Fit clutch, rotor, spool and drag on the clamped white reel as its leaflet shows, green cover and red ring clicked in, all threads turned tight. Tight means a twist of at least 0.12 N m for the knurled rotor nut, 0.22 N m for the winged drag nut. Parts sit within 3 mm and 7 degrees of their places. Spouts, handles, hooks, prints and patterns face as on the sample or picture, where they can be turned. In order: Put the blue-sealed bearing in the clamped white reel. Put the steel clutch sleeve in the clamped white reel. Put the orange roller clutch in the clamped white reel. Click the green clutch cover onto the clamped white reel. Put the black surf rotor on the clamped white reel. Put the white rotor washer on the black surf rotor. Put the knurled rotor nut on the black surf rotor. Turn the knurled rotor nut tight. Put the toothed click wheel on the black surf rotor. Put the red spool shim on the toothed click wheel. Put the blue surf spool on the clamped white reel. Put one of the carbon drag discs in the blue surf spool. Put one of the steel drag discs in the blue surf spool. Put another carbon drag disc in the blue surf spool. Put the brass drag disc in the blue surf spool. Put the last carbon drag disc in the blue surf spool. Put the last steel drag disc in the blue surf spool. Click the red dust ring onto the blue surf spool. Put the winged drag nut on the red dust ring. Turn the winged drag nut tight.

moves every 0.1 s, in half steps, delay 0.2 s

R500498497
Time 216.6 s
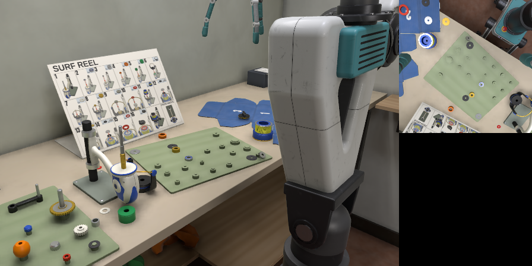C523 R528531489500600500431500428175t500404700i583548700m417548700e617451480

hold
R503496500
R507494502500502503500
R513492507501506504500
R520492512500508506500
R525490517498510507500e541520499
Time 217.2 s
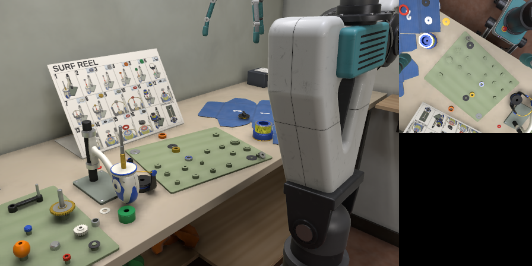C523 R528530490499600500430499428175t500404700i583548700m417548700e617451480

R531490523497512508500e551526498
R536490526498514510500e558532497
R541490528498514513500e565540498
R545492529497514514500e569548500
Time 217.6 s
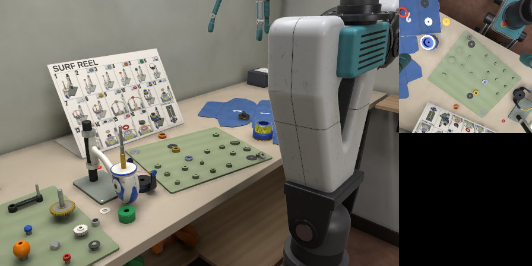C523 R532529493495600499426495433175t500404700i583548700m417548700e623454479

R546494530494516514500e572556500
R548500529493516515500e572566503
R546504528491516517500e572574505
R543510525490514518500e572582508
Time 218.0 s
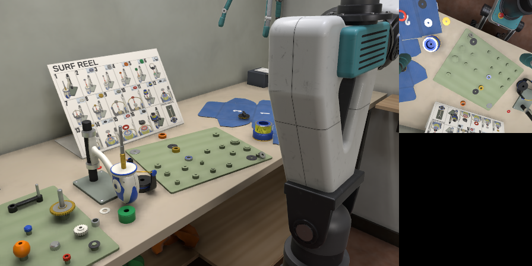C523 R540528498486599497421487440175t500404700i583548700m417548700e634461479

R541516522488512520500
R534522518488510520500
R525528515487508518500
R517532509486504520500e541608525
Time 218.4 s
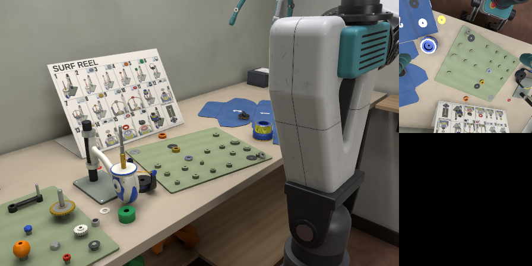C523 R546530503474596492419474447175t500404700i583548700m417548700e646474479

R506534503484502518500e531614532
R492538497484498518500e519620540
R479538493486494517500e502614545
R465538487484490515500e486610552
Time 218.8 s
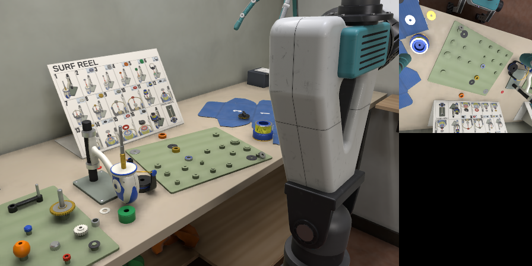C523 R548535504463592485421461453175t500404700i583548700m417548700e654491483

R455536479486486514500e474600553
R444534474489482511500e461590557
R435528468491478508500e448576559
R430524462494476506500e438566560
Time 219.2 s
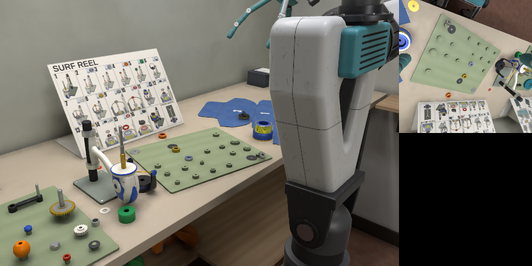C523 R542542502456586474428449452175t500404700i583548700m417548700e653510492

R426520458496474504500e428552561
R424518453500472503500e424534557
R423512449504470499500e417518555
R426510449507470496500e411504552
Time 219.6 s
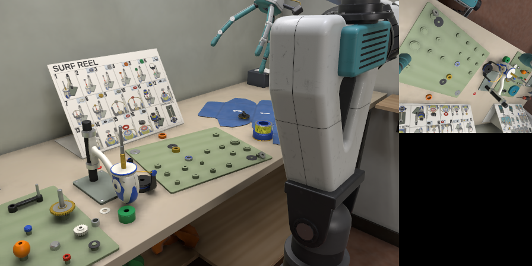C523 R531546496457583465438445445175t500404700i583548700m417548700e642523503

R429508449510470493500e403490549
R434506449513472490500e407478542
R440506452517472489500e407468537
R446504455520474489500e413456528
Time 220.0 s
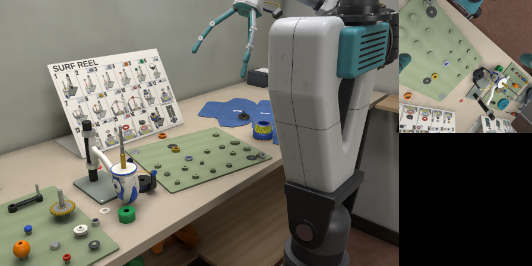C523 R519549487466586461447449432175t500404700i583548700m417548700e625525513

R453504460523476486500e419450523
R460502464523478486500e421442516
R465502470526480486500e429440510
R469500477526482486500e435440505
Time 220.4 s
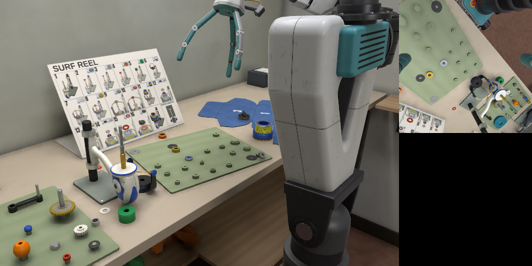C523 R511551481478592467455461420175t500404700i583548700m417548700e609518519

R476498481526486486500e439438498
R480498486526488486500e445440495
R485498490524490488500e458446494
R487496493523490489500e462446489
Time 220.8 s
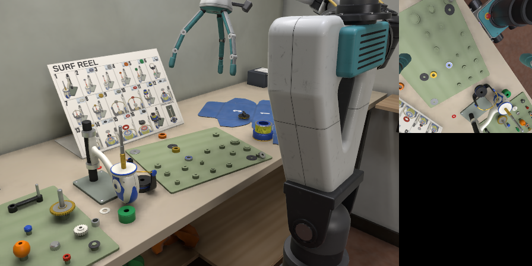C523 R506551478489597479461477411175t500404700i583548700m417548700e596508520

R490494496521492490500e470452490
R492494497520494492500e476458490
R493494498516496493500e479466490
R496496499511498495500
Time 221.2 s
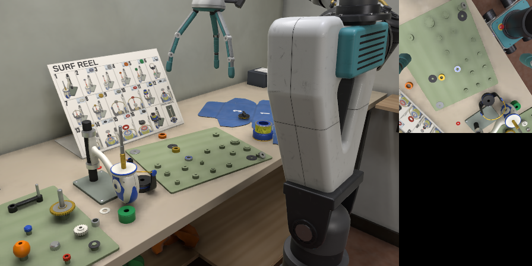C523 R505551478496600492465491407175t500404700i583548700m417548700e587498518

R497496500510498496500
Re499488496
hold
hold
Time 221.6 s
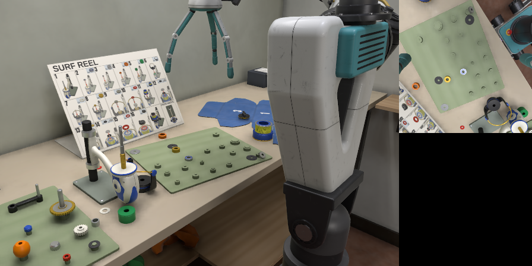C523 R504551479500600499466499406175t500404700i583548700m417548700e584492517

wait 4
R500496494
hold
R500496494
R500496494
hold
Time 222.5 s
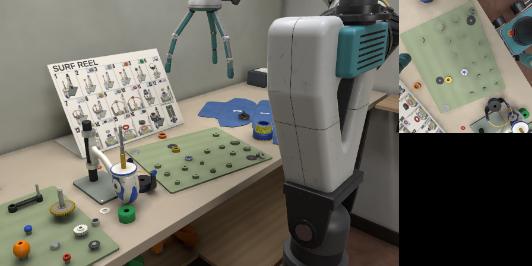C523 R504551479500600500467500406175t500404700i583548700m417548700e583491516

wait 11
R497508497500504500500t500505500i496498500m504498500
R496518496500506500500t500510500i491495500m509495500
R493536496500506500500t500512500i490494500m510494500
R490550496500506500500t500511500i491495500m509495500
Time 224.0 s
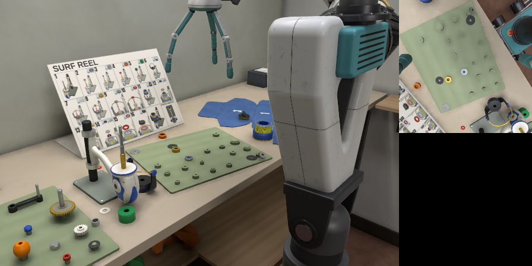C523 R504551479500600500466500406173t500407700i580546700m420546700e583491516

R489568497t500511500i491495500m509495500
R486582497500504500500t500511500i491495500m509495500
R486590497500504500500t500511500i491495500m509495500
R486592497t500511500i491494500m509494500
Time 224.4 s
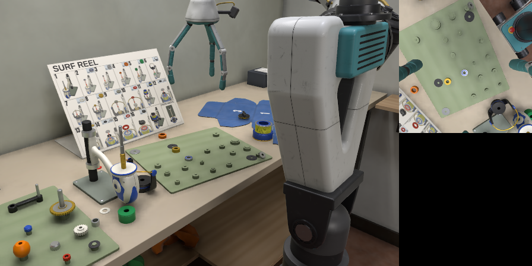C523 R502561479500600500463500407142t500424700i567539700m433539700e582494517

R486592497t500511500i490494500m510494500e489534508
R486590497500504500500t500511500i490494500m510494500
R483590497t500511500i490495500m510495500
R483590497501506501500t500511500i490494500m510495500
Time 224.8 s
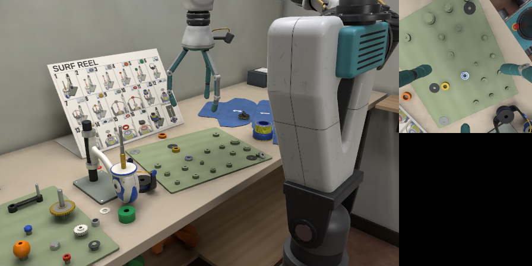C523 R500576479500600499461500408112t500438700i555531700m445531700e579500519

R482592498501506501500t500511500i490494500m510494500
R482590498501506501500t500512495i490494500m510494500
R482588495500506500500t500512484i490494488m510494489
R482582495500506500500t500512474i489494478m510494479
